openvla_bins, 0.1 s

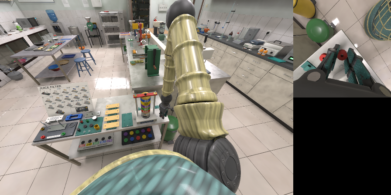R 155 167 915, 0 72 69, -71 49 -51, 25. Base. Head -41 44. Camera 803, 0 -72 -70

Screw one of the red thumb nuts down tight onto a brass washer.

129 118 117 128 125 125 0 128 128 128 128 128
